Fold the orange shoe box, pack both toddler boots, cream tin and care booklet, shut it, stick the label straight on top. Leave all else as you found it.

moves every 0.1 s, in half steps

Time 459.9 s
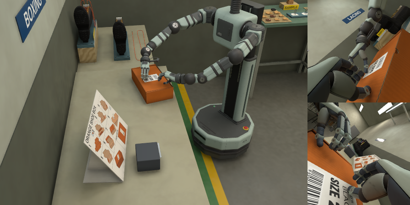C535 R486753669498587450496450413016t514527604i518555606m503556605r489556602e534704761 L511753664442576531566565463024t513478604i518441606m503441605r490441603e615702643

R499504501
Rt497493501
Rt497493501 Lt498527500
Rt497493501
Rt497492501 Lt499526500
hold
Rt496491501 Lt499525500
Lt499524500
Rt496491501
Lt499523501
Lt500522501
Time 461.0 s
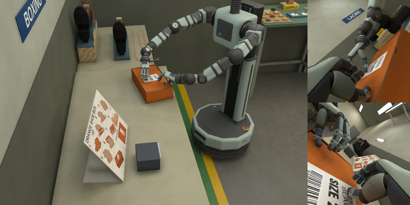C535 R486753669498586450496450414019t513524604i518555606m503556605r489556602e534704761 L511753663443576531566565463024t513478602i518441606m503441605r490441603e615703643

Rt497491501 Lt500520501
Rt497491501
Lt500519501
Lt500519501
Rt497491502 Lt501518501
R500502503t497488501i500502500m500502500r500502500 L504518502t501522501i500494500m500494500r500494500
R501470510t497484501i500505500m500505500r500505500 L510486499499498496500t501526500i500491500m500491500r500491500
R506432521503504500500t497480500i500509500m500508500r500509500 L519448493499498493500t502529500i500488500m500488500r500490500
R517420547507506499500t500486499i500511500m500510500r500510500 L544432483498492489500t502528499i500488500m500488500r500489500e548424463
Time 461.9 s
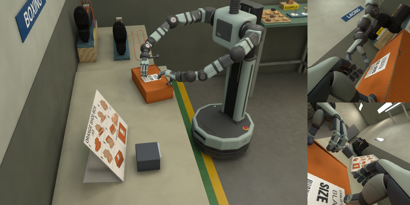C535 R486745672497587451495451413041t510508605i518561606m503561605r489562602e531695765 L512748662446578530569562463056t514500602i518431606m503431605r490432603e617697640

R530438576514508498500t502495499i500512500m500511500r500511500e485384577 L570436472495488483500t500512500i500488500m500488500r500488499e568418461
R537458594518510496500t503497500i500511500m500512500r500511500 L587452464492484477500t498502502i500489500m500489500r500488499
R538470599518510496500t502495500i500511500m500512500r500512500 L590464462492484474500t498500503i500490500m500489500r500489499
R534474597520510495500t501492500i500511500m500512500r500512500 L589466460492484474500t498502501i500492499m500489500r500489500
R533476599520510495500t500490500i500511500m500511500r500512500 L587470459491484473500t499503500i500492499m500491500r500494500
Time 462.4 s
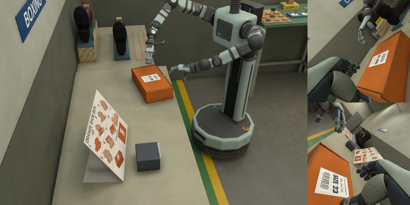C535 R494735696496594467485466407067t512499605i518579606m503579606r489579603e532667787 L535737652460590517585544471080t513509604i518415605m503414606r490414602e637676632

R534474597520510495500t500489499i500509500m500511500r500511500 L587468459491482473500r500495500
R534474597520508495500t500492499i500508499m500509500 L589468460494484473500r500497500
R534472597518510496500r500505499 L590468459494484473500
R531472597518510496500 L590468459491484473500e563464509
R531474597520510495500 L587468459491484473500e560468512
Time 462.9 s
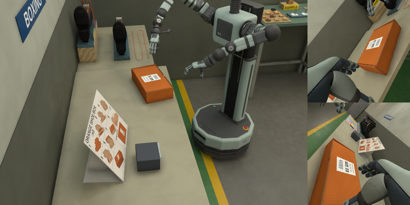C535 R501728723496599483475483405081t512490603i518589604m503590606r489590602e541652805 L559729640481598505596520482080t512510603i518412605m503410606r490410602e656663633

R531476594520510495500r500501500 L586468460492484474500e552472514
R522482564514506498500 L559478472495488480500
R510492529 L526490489
hold
hold
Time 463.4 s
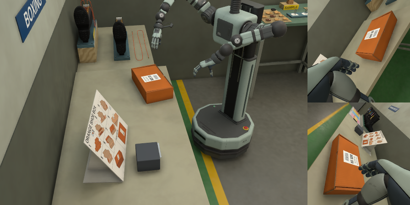C535 R505726734497600492471491405081t512490603i518589604m503590606r489590602e548646813 L569726635491600501599509488080t512510603i518412605m503410606r490410602e664658635

hold
hold
L504496504
R503496503 L505496506
hold
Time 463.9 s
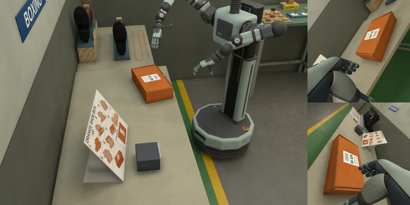C535 R505725734497600492471491405081t512490603i518589604m503590606r489590602e548646814 L569726636492600501599509488080t512510603i518412605m503410606r490410602e664658635

hold
hold
R501500501
hold
hold
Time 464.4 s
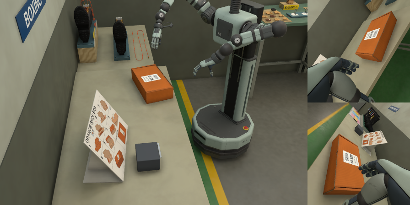C535 R505726734497600492471491405081t512490603i518589604m503590606r489590602e548646814 L569726636492600501599509488080t512510603i518412605m503410606r490410602e664658635

hold
hold
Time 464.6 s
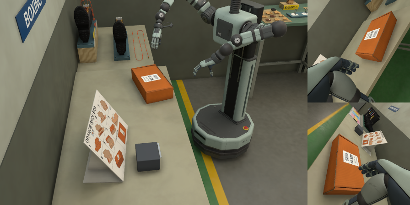C535 R505726734497600492471491405081t512490603i518589604m503590606r489590602e548646814 L569726636492600501599509488080t512510603i518412605m503410606r490410602e664658635

hold
hold
hold
hold
hold
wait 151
done
